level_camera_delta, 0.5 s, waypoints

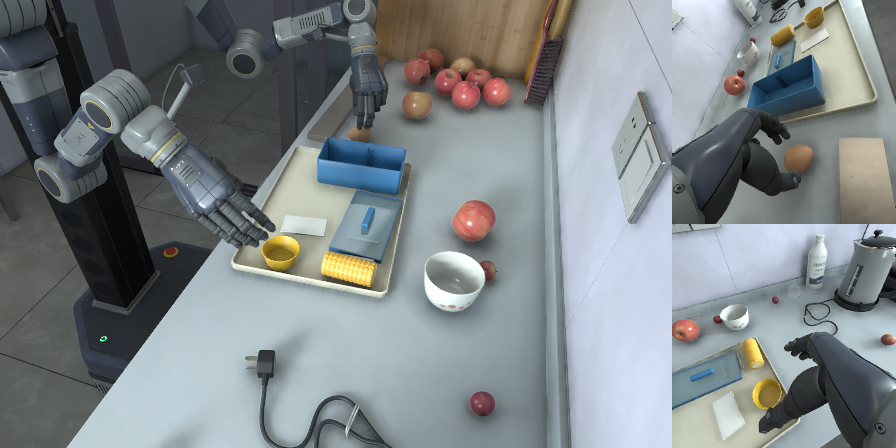R -121 475 578, 50 79 35, 50 7 -86, 96, tips 15 -12 123, 21 106 124, 4 106 125, -13 107 122, -28 104 102. L 73 558 1017, 0 100 0, -21 0 98, 48, tips 15 -15 124, 24 -78 125, 6 -79 125, -10 -40 66, -21 -39 59. Base. Camera 624, 2 66 75, 100 -3 0

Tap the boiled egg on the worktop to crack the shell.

R500500500500500500500 L499532499500500500499t500500500i500499500m500500500r500500500l500500500 B500500500
